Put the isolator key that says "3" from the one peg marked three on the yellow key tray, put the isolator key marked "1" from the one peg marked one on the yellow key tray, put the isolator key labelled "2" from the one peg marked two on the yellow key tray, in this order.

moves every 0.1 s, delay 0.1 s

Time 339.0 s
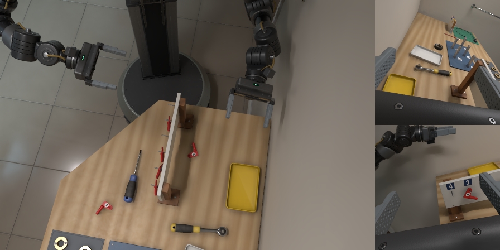C570 R451749386597518482481502402110e338750439 L549757346477513404403488522110e570776470

hold
L499501504
L497502510500501501500
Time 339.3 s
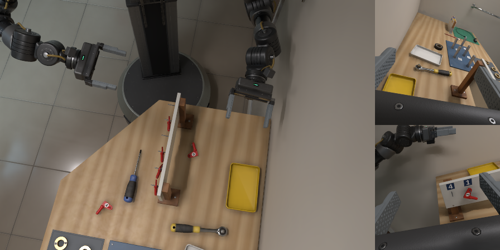C570 R451749386597518482481502402110e338750439 L548757346477513404403488522110e570776471

L493504520500502503500
L489507530499502504500
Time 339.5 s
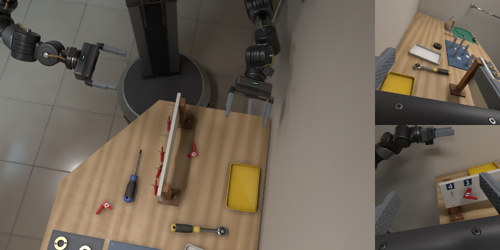C570 R451749386597518482481502402110e338750439 L547758350475513404404486523110e570776474

L485510540499503506500
L483512548499504507500
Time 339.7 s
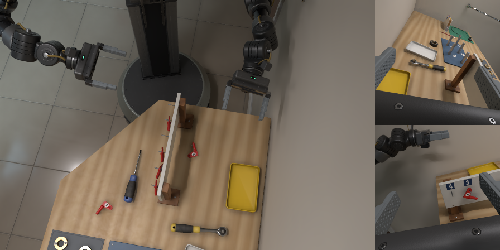C570 R451749386597518482481502402110e338750439 L545760355474512404404484524110e569776478

L482512552499505507500
L481513553498505507500
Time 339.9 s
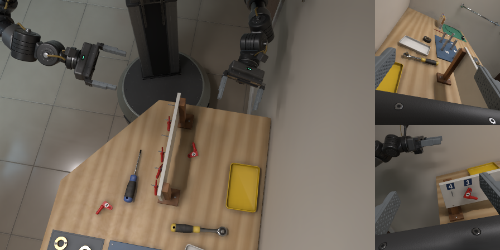C570 R451749386597518482481502402110e338750439 L541763368470509405407478528110e567775494

L480513553498504508500e482488557
L480513552499504508500e480484555
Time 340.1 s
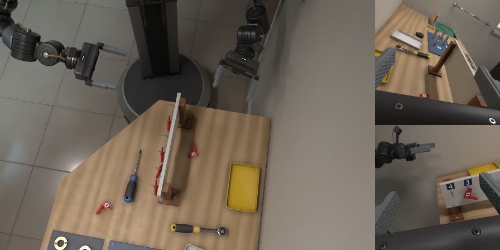C570 R451749386597518482481502402110e338750439 L538765376467507406408475530110e565773500

L480513553499505507500e483480554
L481513553499505507500
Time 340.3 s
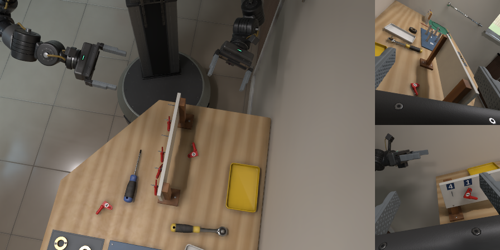C570 R451749386597518482481502402110e338750439 L533768390463504407411469534110e560768517

L483513550499504507500
L485510543499503507500
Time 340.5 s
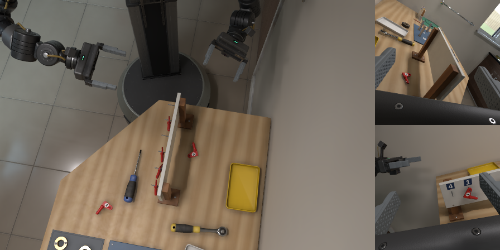C570 R451749386597518482481502402110e338750439 L529771401460502408414464537110e557763527

L488508533499503505500
L491506522499503503500
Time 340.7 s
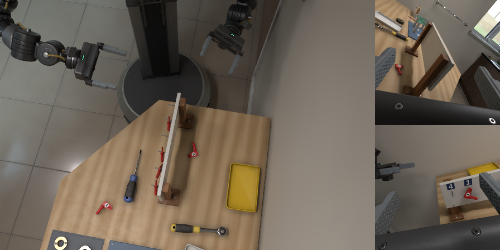C570 R451749386597518482481502402110e338750439 L527772408459500409416461538110e555759533

L495504513
hold
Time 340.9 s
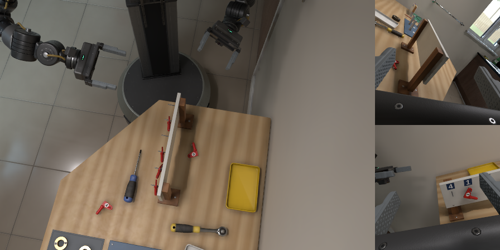C570 R451749386597518482481502402110e338750439 L525773411457499410417461540110e555757535

hold
hold
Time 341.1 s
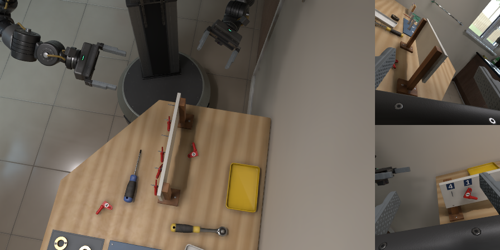C570 R451749386597518482481502402110e338750439 L525773411457499410417461540110e555757536

B500500501
B500500507
B501500518
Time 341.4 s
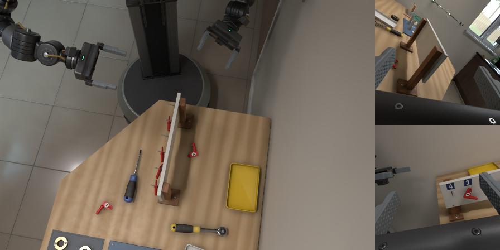C570 R451749386597518482481502402110e338750438 L525773411457499410417461540110e555757536

B502500530
B503500541
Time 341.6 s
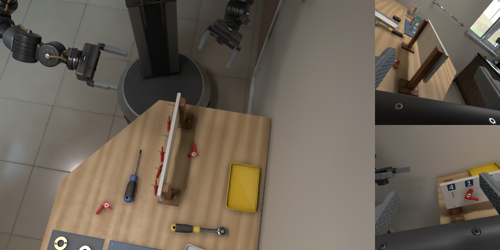C570 R454749386597517485484502401110e340750432 L528773413460499408416461537110e553757539

R502500499 L501500500 B503500551
B504500560
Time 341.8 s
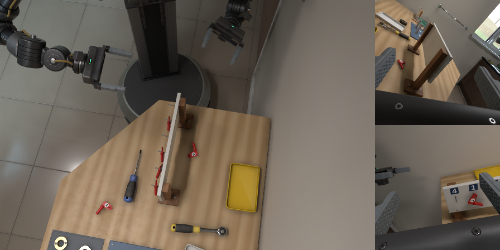C570 R461749384598518491491502400110e344750422 L532773416466499406414461531110e548757545

B504500568
L501500501500499501500 B504500572
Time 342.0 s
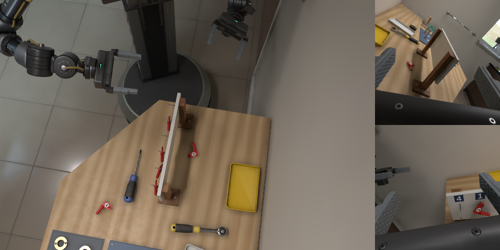C570 R468749383598518498498502400110e347751416 L537773421473499404412461525110e545757548

B505500577
B505500580
